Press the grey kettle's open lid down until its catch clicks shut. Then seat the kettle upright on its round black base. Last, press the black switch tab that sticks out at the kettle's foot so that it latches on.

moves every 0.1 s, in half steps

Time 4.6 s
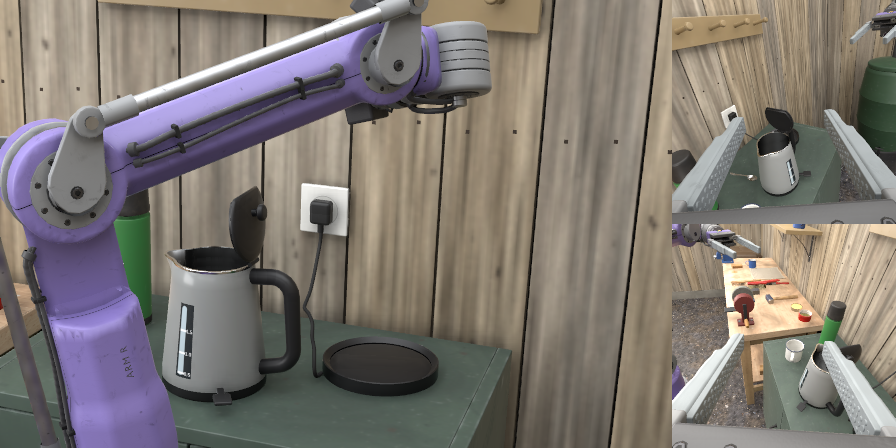C516 R478559572425531558561501579080e436561490 L382563610597511523522503403080e382561512

R500500500500500500487
R502506507499500497500
R502516518495502496473
R505532535491504490500
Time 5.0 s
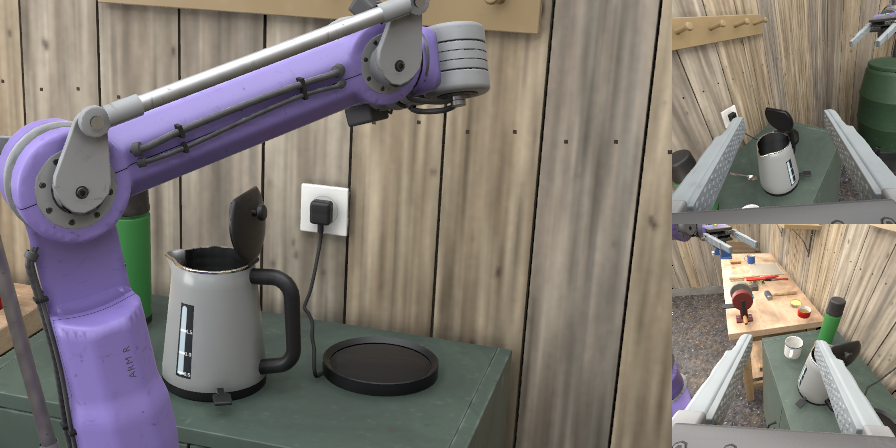C516 R478561575426534558562502578056e436560489 L382563610597511523522503403080e382561512

R509550554484508484477
R513562568481510481500
R513568572479510480486
R513568574479510480500
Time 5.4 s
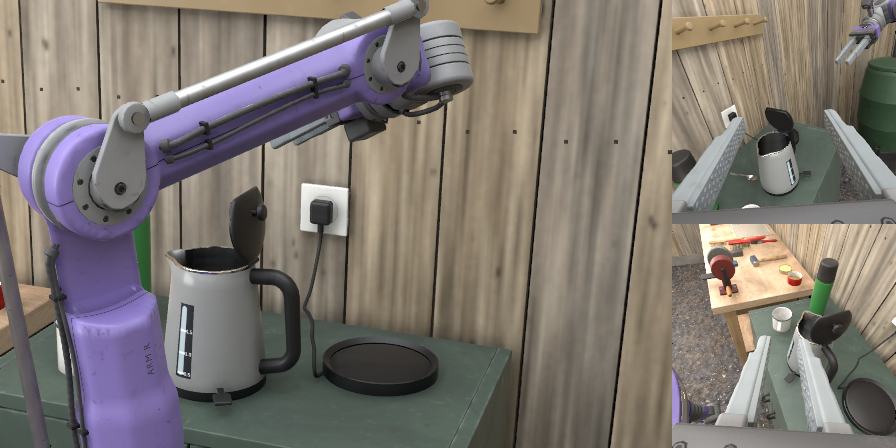C516 R481575589435552556567504574026e442560489 L382563610597511523522503403080e382561512

R513568574480510478487
R515568573480512478500
R515568573478512478486
R513568572478510478500
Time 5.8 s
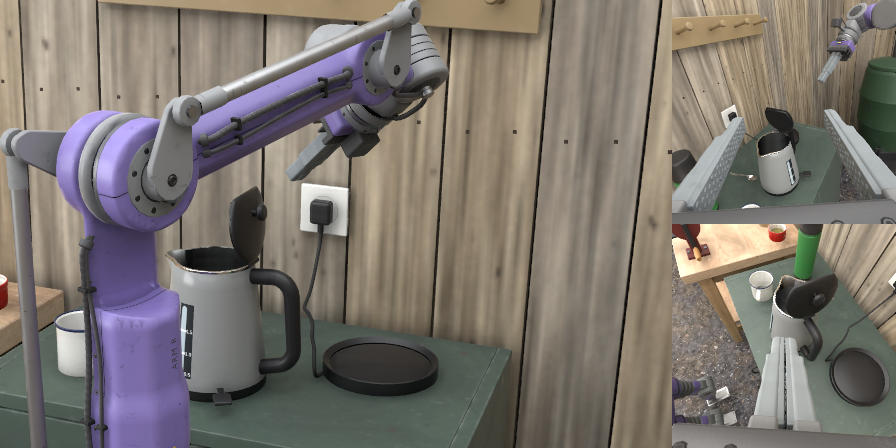C516 R484590605449570550573504568000e450559494 L382563610597511523523503403080e382561512

R513568572480510478500
R513566572480510478500
R510564571480510478500
R492556561479510480500
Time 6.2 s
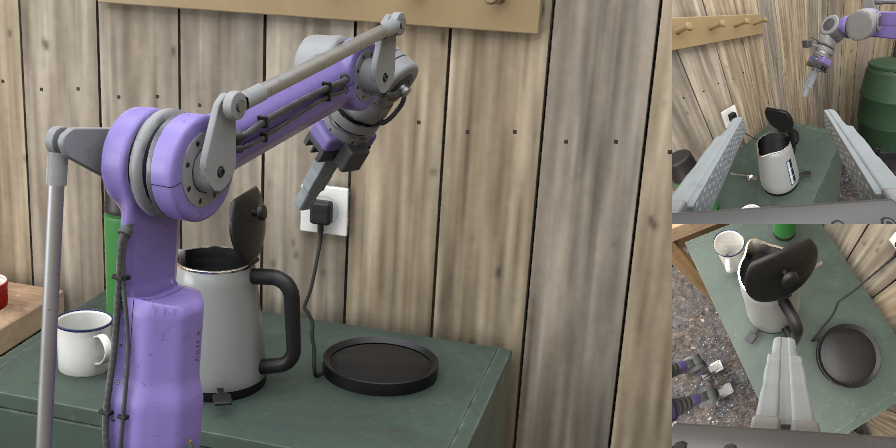C516 R486604621465584541578502562000e457560504 L382563610597511523523503403080e382561512

R467544546481510481500
R456530529485508482500
R461518514489506488500
R478508507494504494500
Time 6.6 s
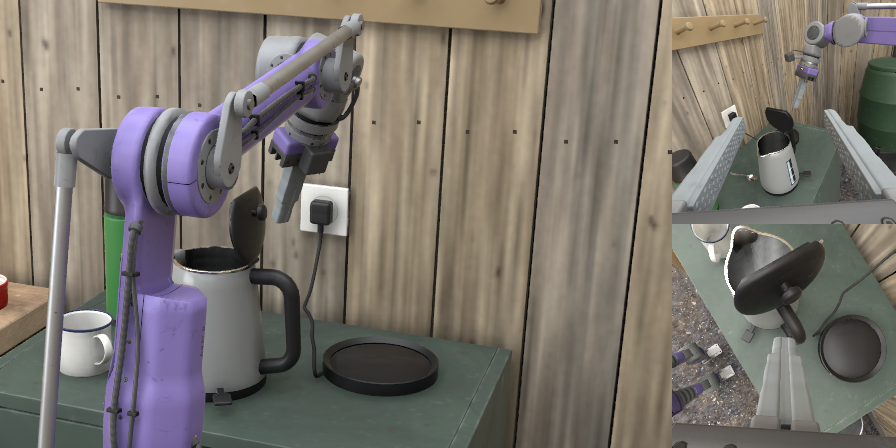C516 R478610627476591533581500558000e458561508 L382563610597511523522503403080e382561512

R493502502
hold
hold
R496500501
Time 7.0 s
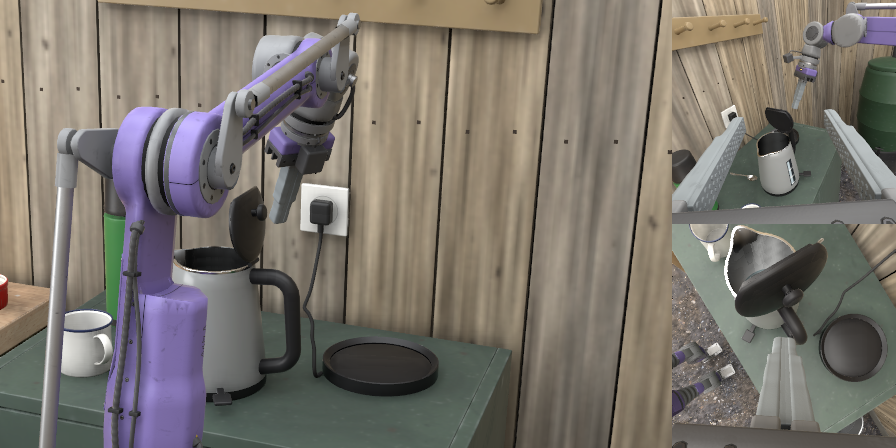C516 R477610627477592533582500558000e458561509 L382563610597511523522503403080e382560512

R485500506
R471500511
R452500517
R438500521
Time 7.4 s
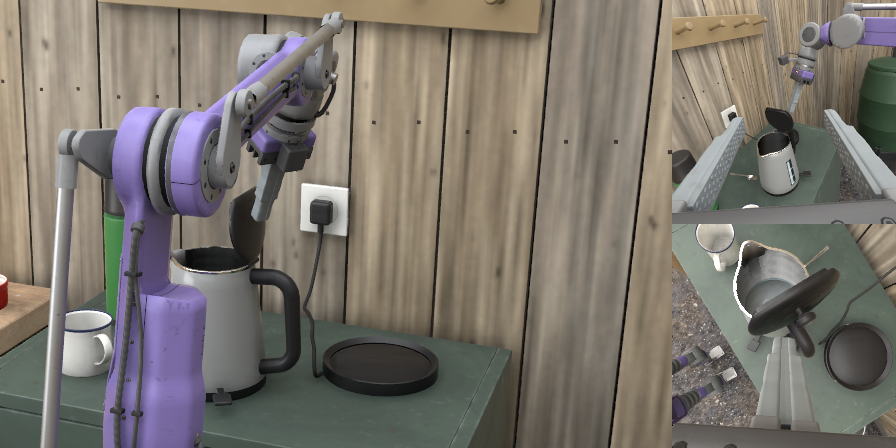C516 R469610630477592533582500558000e457561509 L382563610597511523522503403080e382561512

R433504524
R431512523
R431522523498500499500
R435530522496500499500
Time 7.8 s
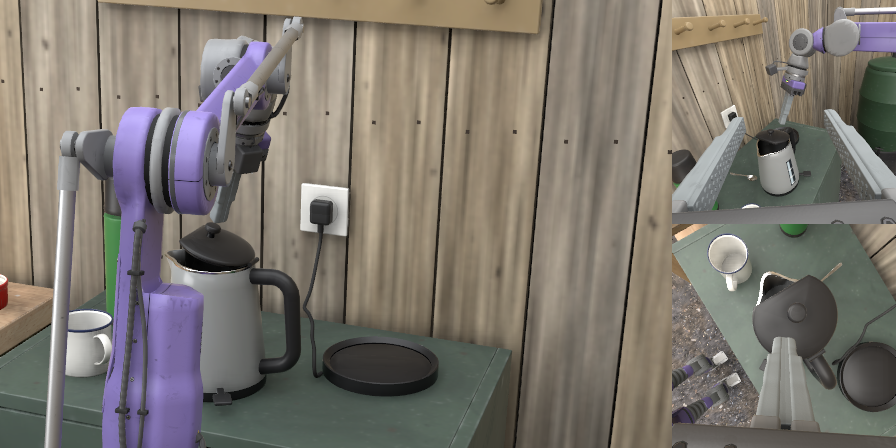C516 R454614635477592532582500558000e456561511 L382563610597511523522503403080e382561512

R447542518496500499500
R462550512
R479548506498500499500
R493540502
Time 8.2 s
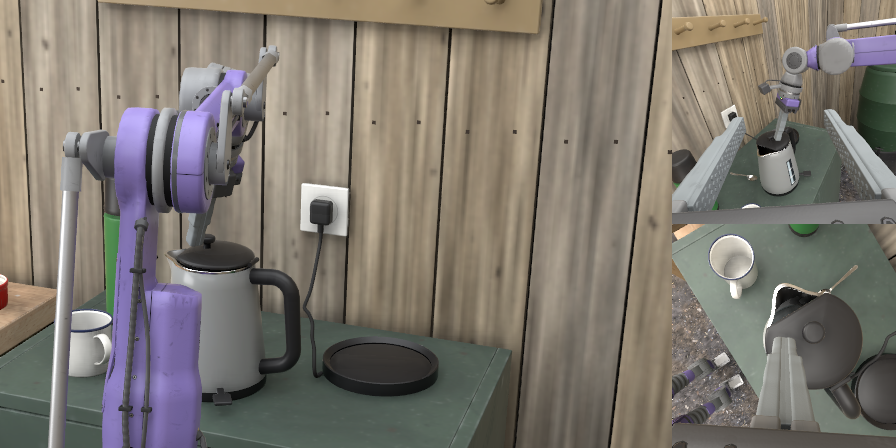C516 R447624637478593530582500558000e455562514 L382563610597511523522503403080e382561512

R500532500
R502526501
R500522500
R500520500
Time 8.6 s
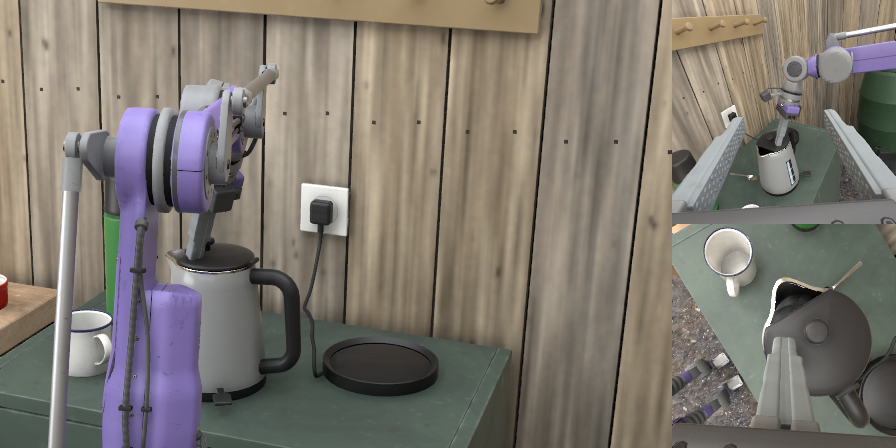C516 R447628637478593531582500558000e455562515 L382563610597511523522503403080e382560512

R500516500
hold
R500516500498500499500
hold
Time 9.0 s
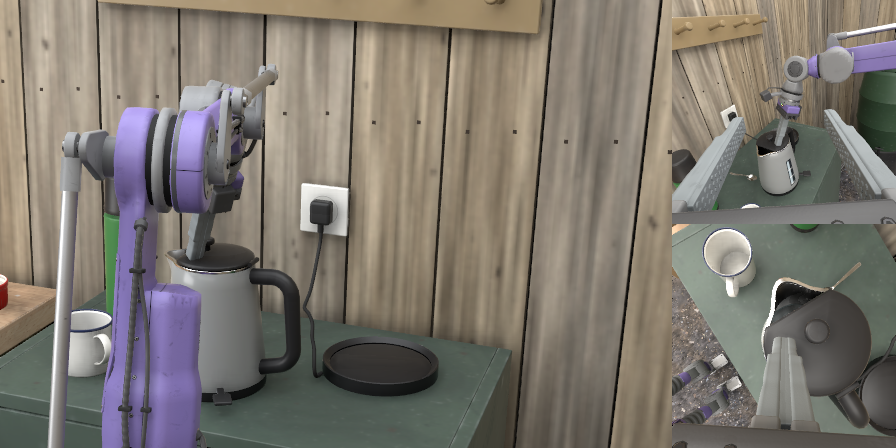C516 R447628637479592531582499558000e455562514 L382563610597511523522503403080e382560512

hold
R503508499498496499500
R507498498501490496510
R516478497504484493506
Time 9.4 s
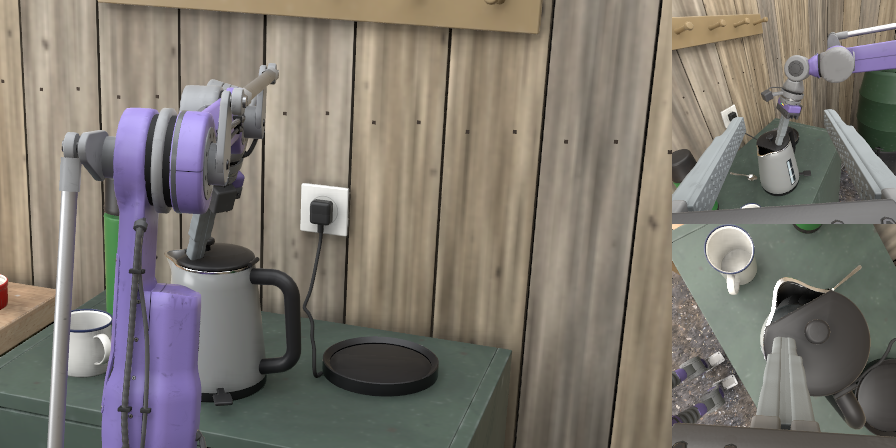C516 R448627637479592532579497562000e455562514 L382563610597511523522503403080e382561512

R527462495507476492512
R541466493510472491500
R551480492512472489523
R560494493512470489500
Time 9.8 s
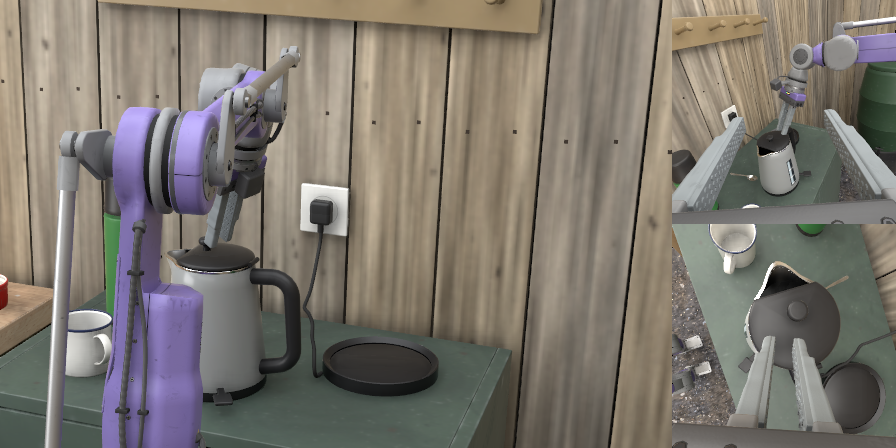C516 R457621636479591534564486576024e456561511 L382563610597511523522503403080e382561512

R564504492510470489519
R564512492510470489500
R562518492512470489510
R558520490511472491500
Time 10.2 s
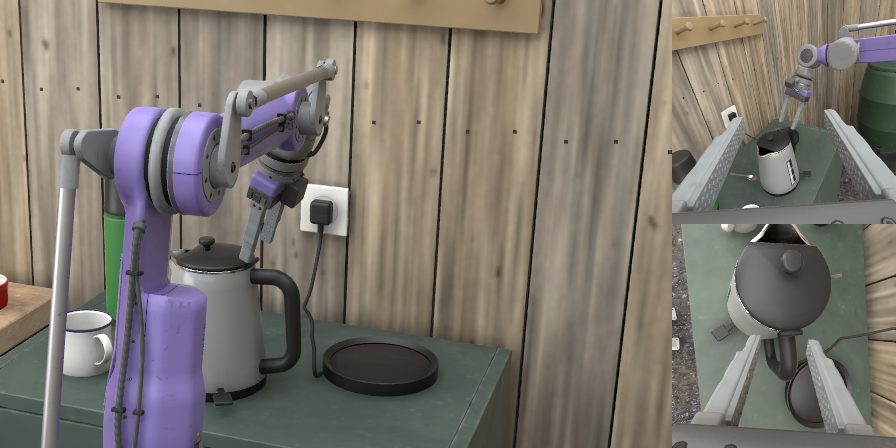C516 R471624634478590537544475586047e457561510 L382563610597511523522503403080e382561512

R554520491510474491503
R541516493507482492500
R525510496504488495500
R511504498
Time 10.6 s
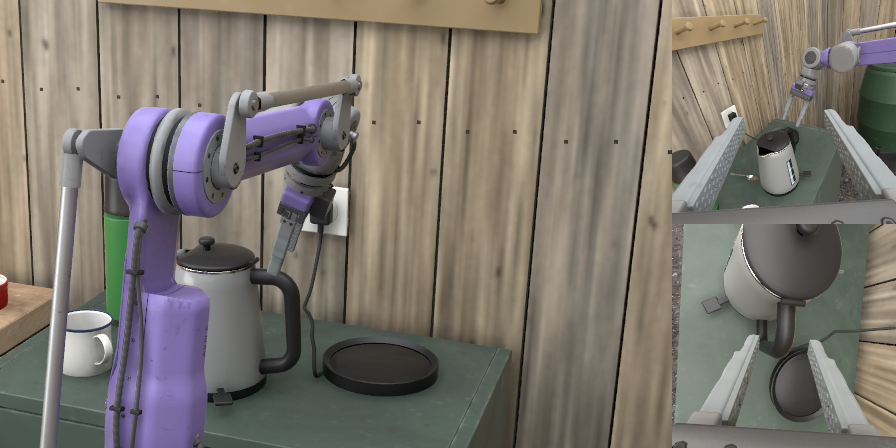C516 R479627632477589539531469590050e459561511 L382563610597511523522503403080e382561512

hold
hold
hold
R496512507
R492526512
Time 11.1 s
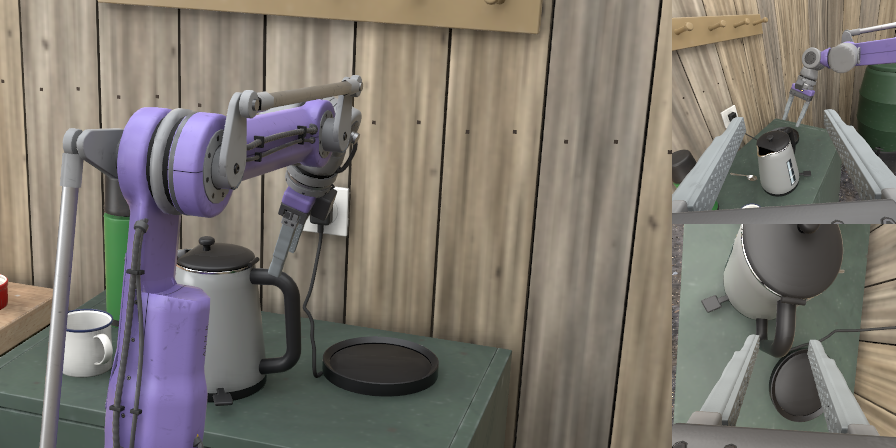C516 R479628633477589538531469590050e459561511 L382563610597511523522503403080e382560512

R487544519
R483558526500498500500
R481564530
R485560526500500500495
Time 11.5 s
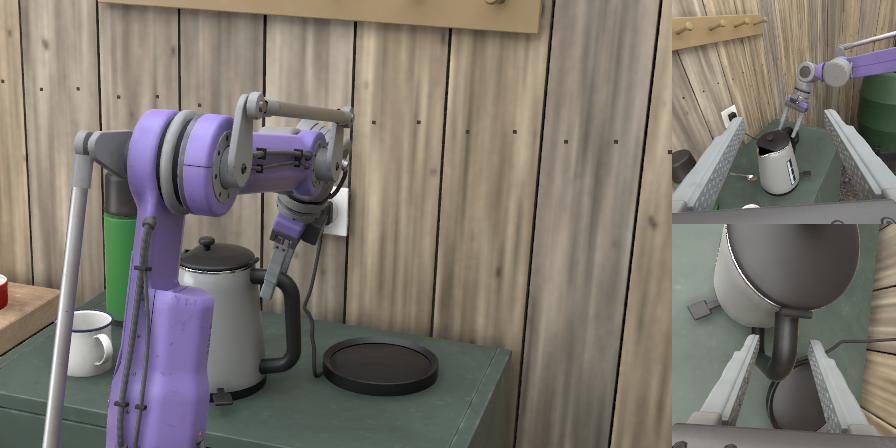C516 R476640638477589538530469590050e460563517 L382563610597511523522503403080e382561512

R488548521
R490536516500500500491
R492528510
R495524509
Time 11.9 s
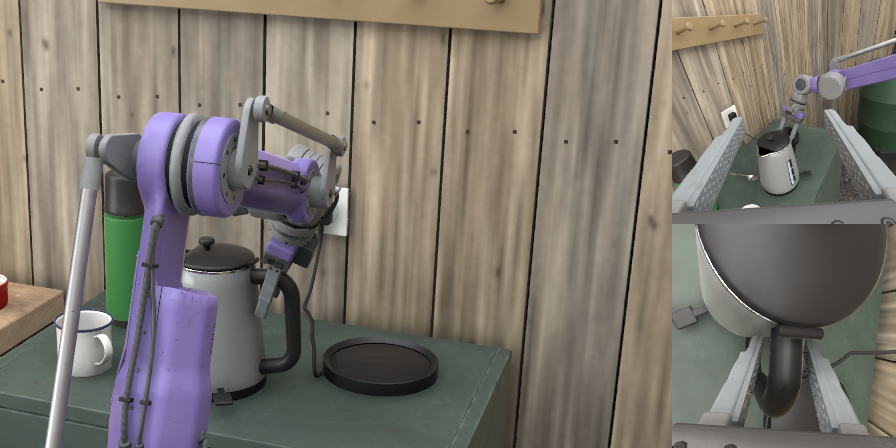C516 R473648642477589538530469590041e461565522 L382563610597511523522503403080e382561512

R496514505
hold
hold
R497500501500500500460
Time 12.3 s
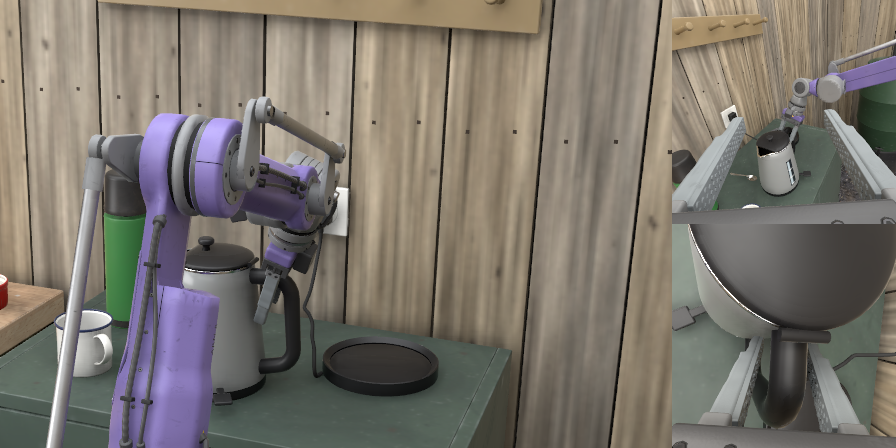C516 R473650642477589538530469590041e461565523 L382563610597511523522503403080e382561512

hold
hold
hold
hold
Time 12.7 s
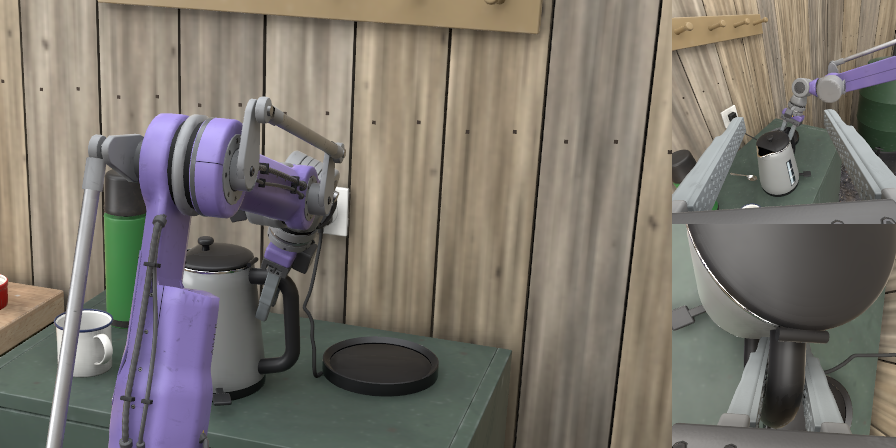C516 R473650642477589538531469590025e461565523 L382563610597511523522503403080e382560512

hold
hold
hold
R500488500
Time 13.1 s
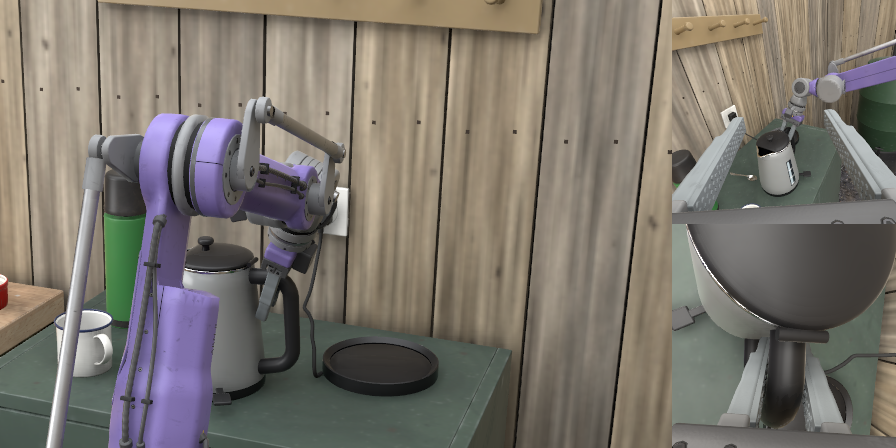C516 R473650642477589538531469590025e461565523 L382563610597511523522503403080e382561512

R500474500
R500454500
R497436497
R502420494
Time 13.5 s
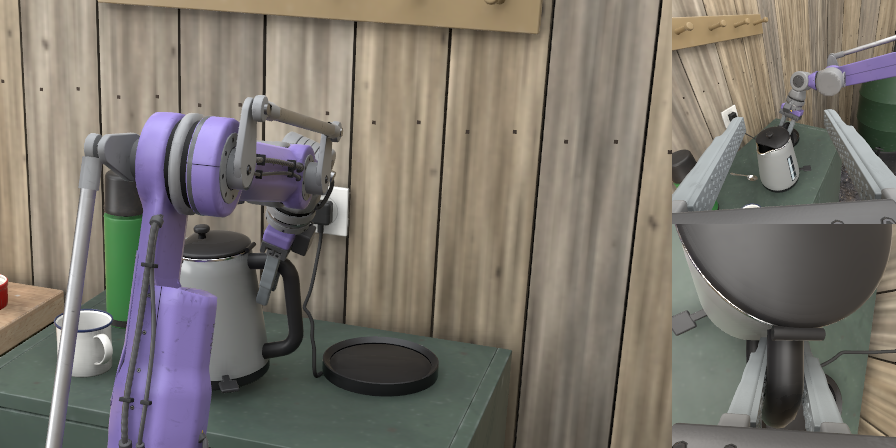C516 R473642643479590538529469590025e460564521 L382563610597511523522503403080e382561512

R511420493502502505500
R525428489502508505500
R544436483501514504500
R568448475501518504500
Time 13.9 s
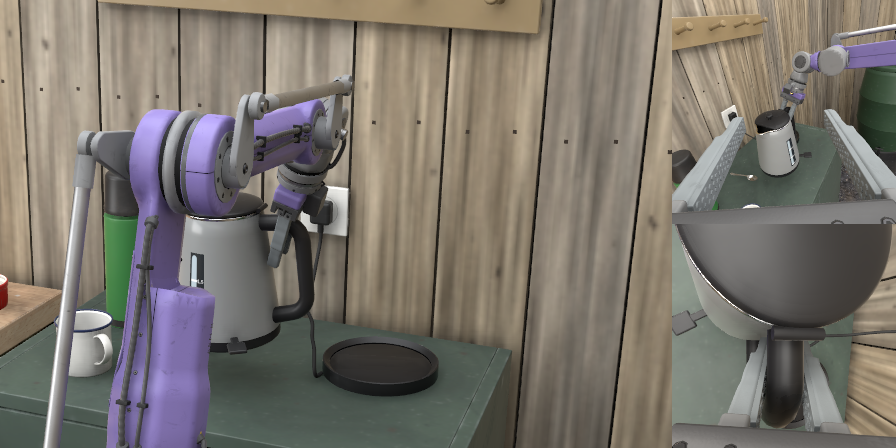C516 R479627641481590539535469589025e460563517 L382563610597511523522503403080e382561512

R583462467501522504500
R592470466502526505500
R592472466502526505500
R593474464501526503500
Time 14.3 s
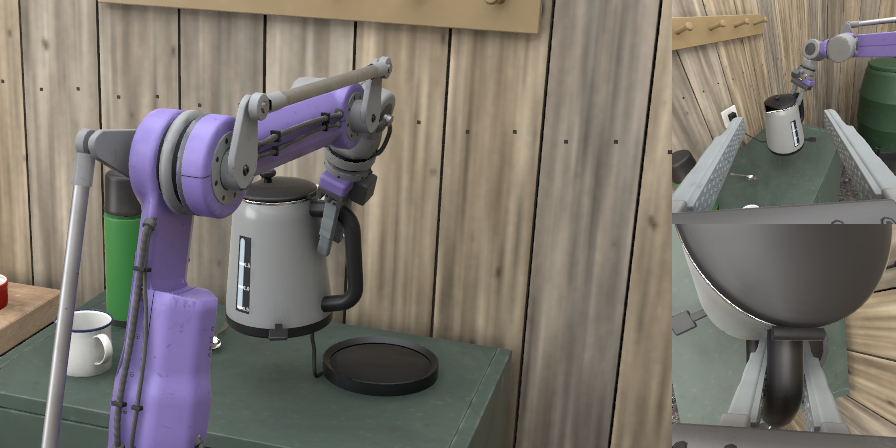C516 R498621634488590542550469581025e461562513 L382563610597511523522503403080e382561512

R592474466501526503500
R593480470502528505500
R592490479502528505500
R578516499503528503500
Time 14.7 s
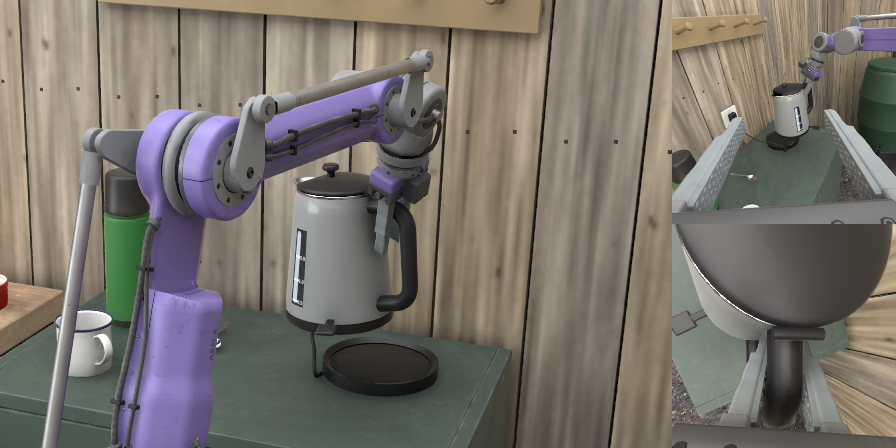C516 R519619628497590544566469569025e464562513 L382563610597511523522503403080e382561512

R562540523503526503500
R538554538502522505500
R523558544502518505500
R513558542503514503500
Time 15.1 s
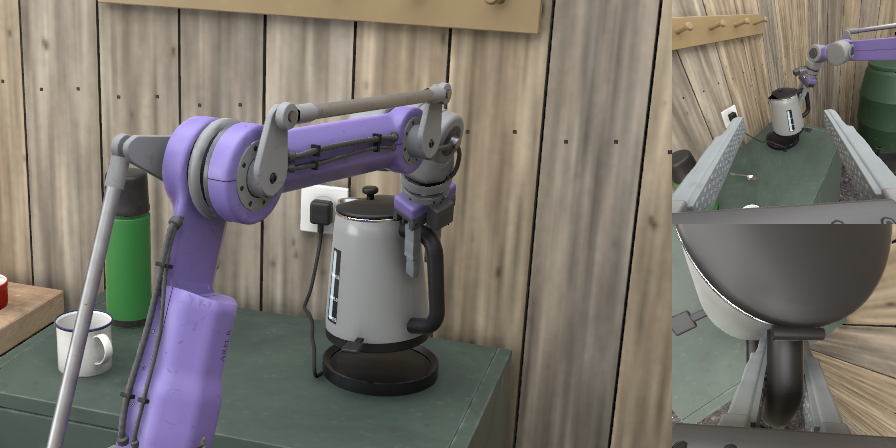C516 R530631635506590543577469556025e469566521 L382563610597511523522503403080e382561512

R510552539503512503500
R505534529504508506500
R503518516504504506500
R498504506
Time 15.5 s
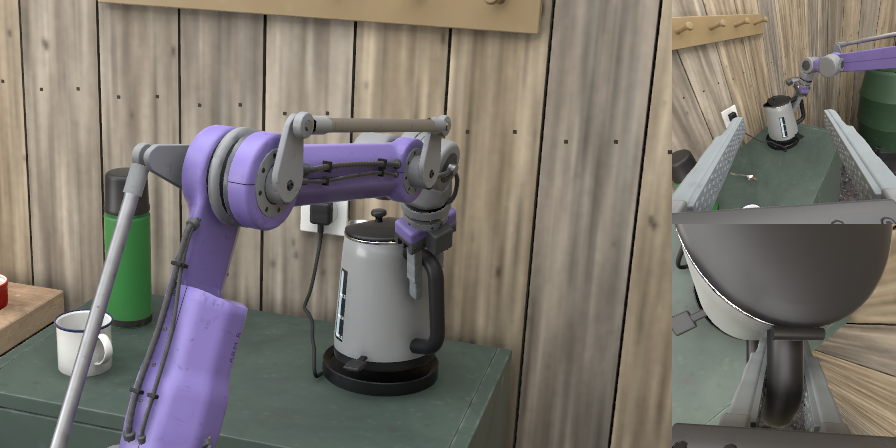C516 R532641642508590543581469550025e472569527 L382563610597511523522503403080e382561512

hold
hold
R499490497505500504500
R499492497507500504500
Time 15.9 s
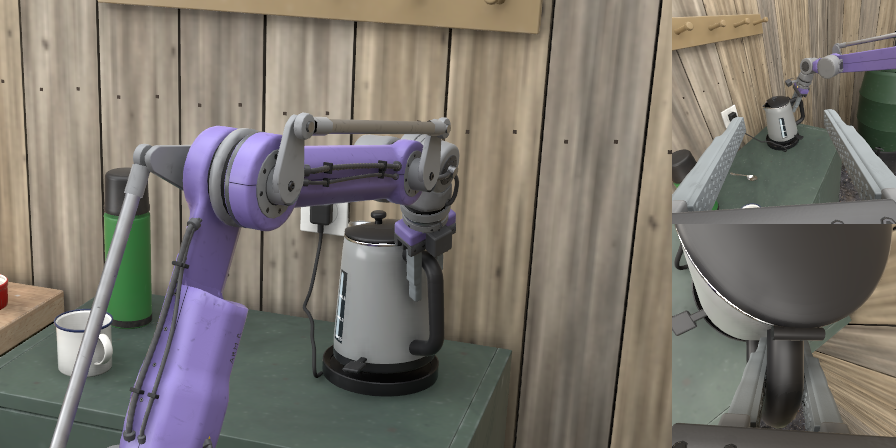C516 R532641642508590543581469550025e472569528 L382563610597511523522503403080e382561512

hold
hold
hold
R498492499504500506500
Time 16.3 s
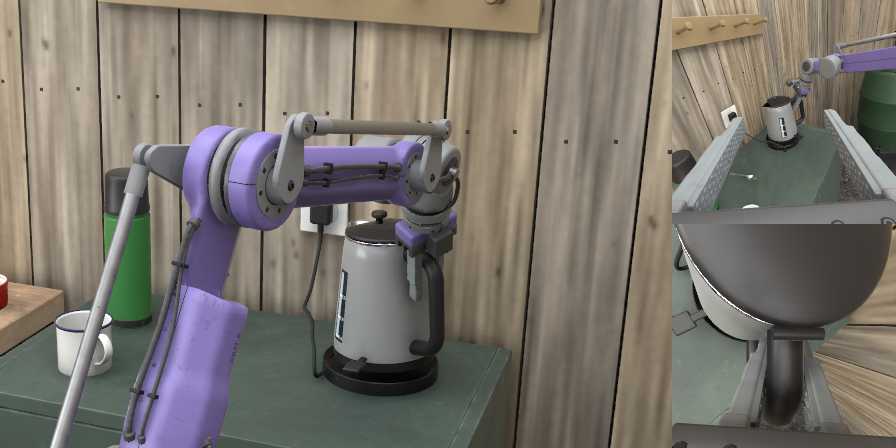C516 R532641642508590544581469550025e472569527 L382563610597511523522503403080e382561512

R498494499
R498500499
R498506499502502505500
R500506500
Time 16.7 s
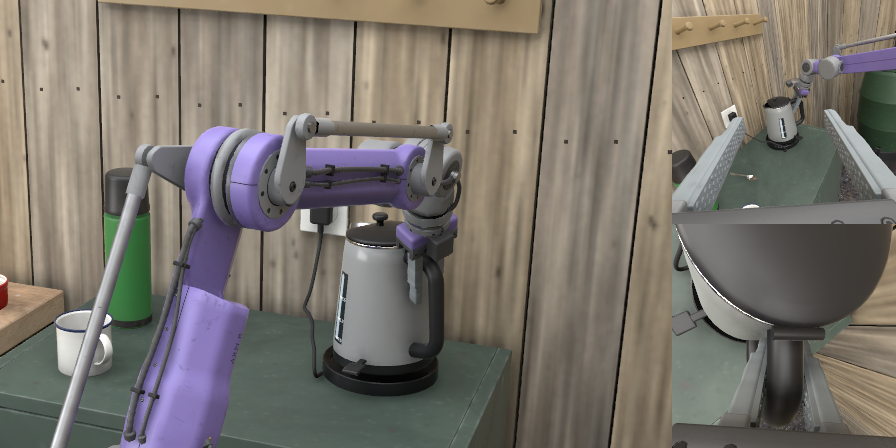C516 R532643642507590544582470549025e473569528 L382563610597511523522503403080e382561512

R500506500504500506500
R500508500504500506500
R500508500504500508500
R500506500
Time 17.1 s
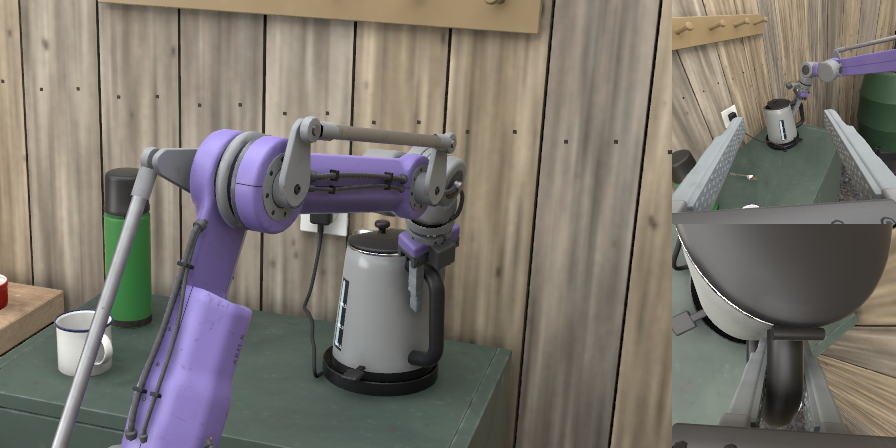C516 R532646643504590544582472549025e474570529 L382563610597511523522503403080e382561512

R500502500
R498500499499500502500
hold
hold
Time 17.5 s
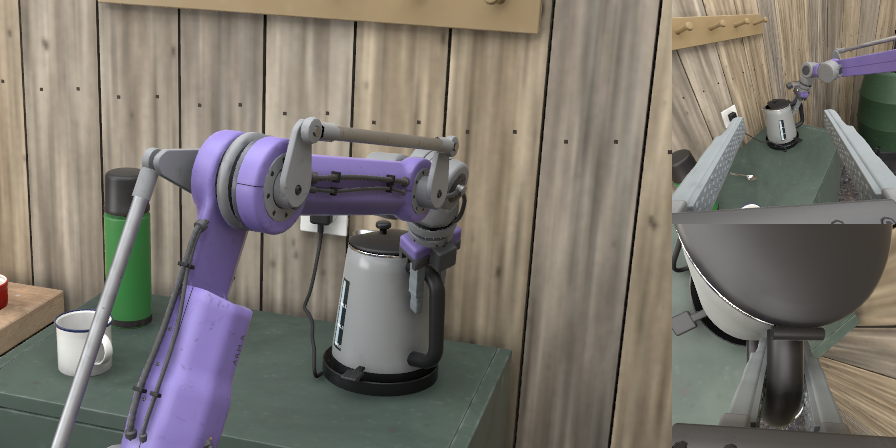C516 R532646643504590544583472549025e474570529 L382563610597511523522503403080e382560512

R501494498503500503500
hold
hold
hold
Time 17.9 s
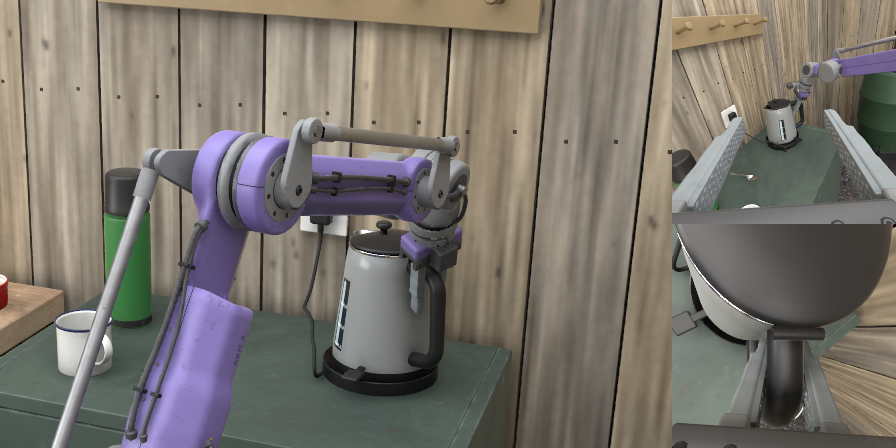C516 R533646643504590544582472549025e474571529 L382563610597511523522503403080e382561512

R499492497
hold
hold
hold
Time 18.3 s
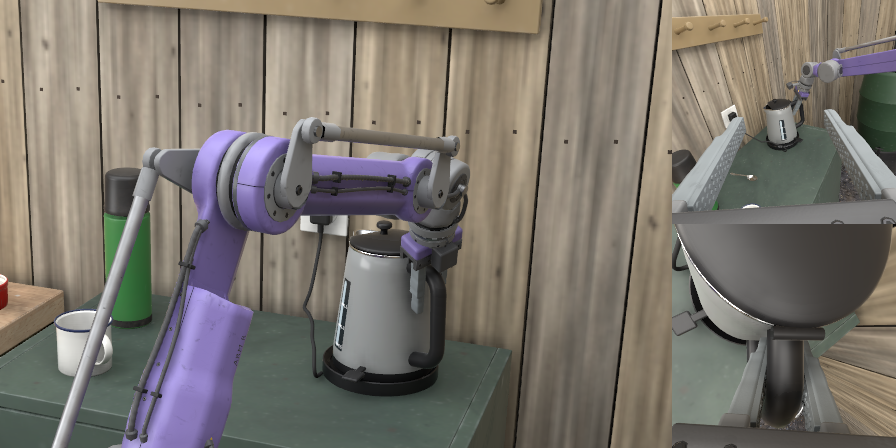C516 R533646642504590544582472549025e474570529 L382563610597511523522503403080e382561512

hold
R498500499500500500525
hold
hold
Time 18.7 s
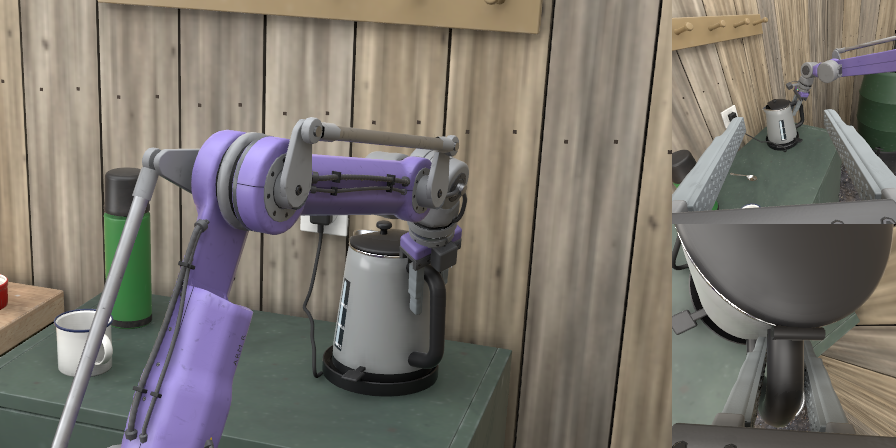C516 R533646642504590544582472549037e474570529 L382563610597511523522503403080e382560512

hold
hold
hold
R501494496
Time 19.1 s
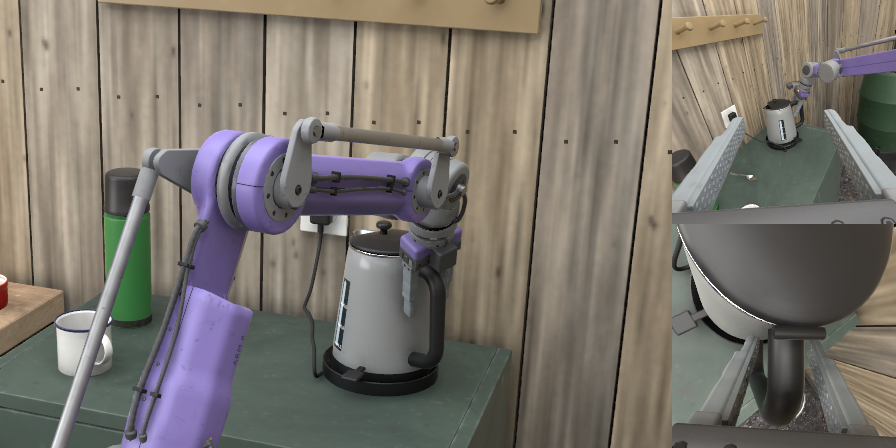C516 R533646642504590544583472549050e474570529 L382563610597511523522503403080e382560512

R500484487498500499500
R503462473
R507436456
R507418441
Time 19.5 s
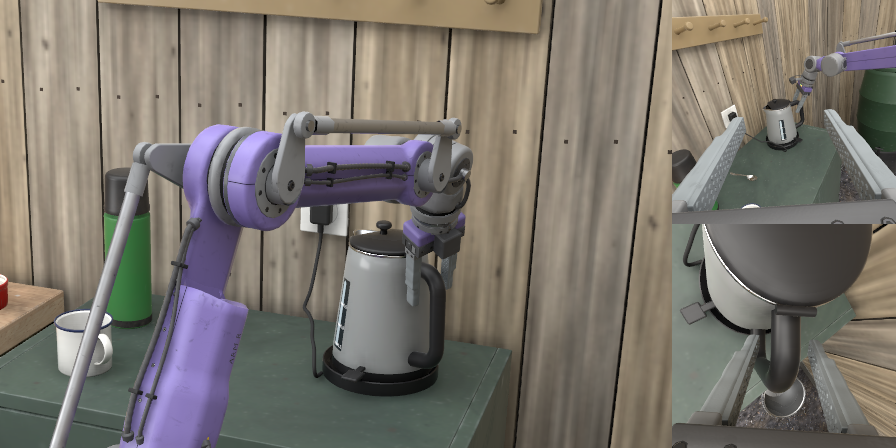C516 R533638637504590543582473549050e472568525 L382563610597511523522503403080e382560512

R509412437
R486430449497496497489
R444462466494490492500
R416498486491484489476
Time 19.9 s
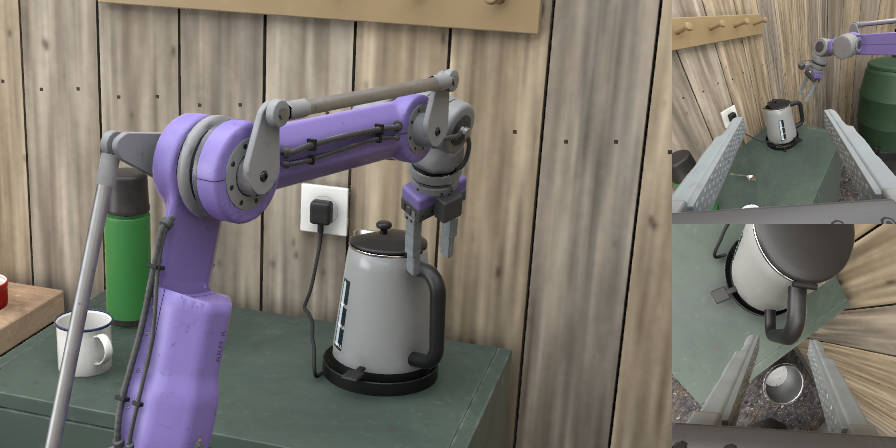C516 R529624626505591542580471553044e465563515 L382563610597511523522503403080e382560512

R409530501491482489500
R422560511491480489485
R443584519490480486500
R461596522490482486493
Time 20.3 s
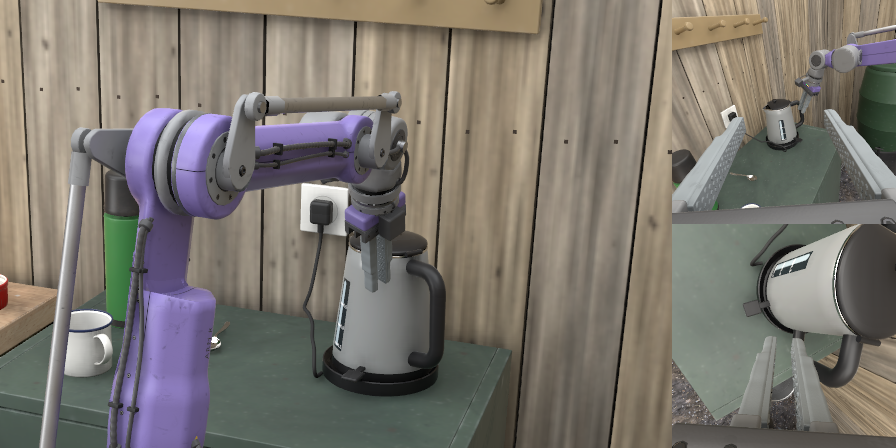C516 R512635627509593536568468566015e461562512 L382563610597511523522503403080e382561512

R466598524491484489500
R472596520492486491495
R482590517494488494500
R491576514497492497500
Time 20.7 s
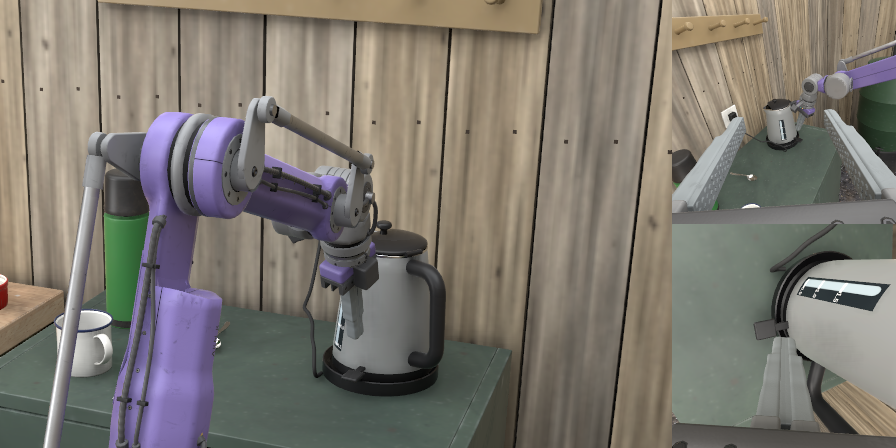C516 R506657632512594532558467574000e463564521 L382563610597511523523503403080e382561512

R499556510
R502532505
R501512503
R500502500
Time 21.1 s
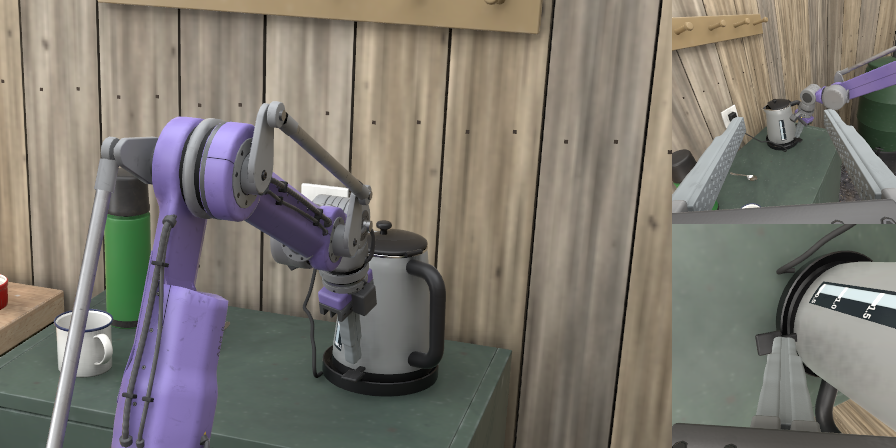C516 R506665633512594532557467575000e465566525 L382563610597511523522503403080e382561512

hold
hold
R500506500
R500514500
R502518501
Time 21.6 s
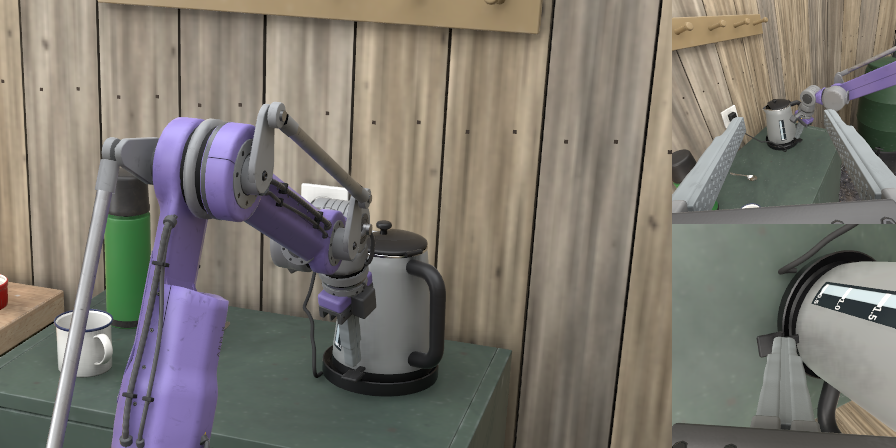C516 R506666633512594532557467575000e465567526 L382563610597511523522503403080e382561512

R503518499
R501518498
R500514500
R500510500498500499500
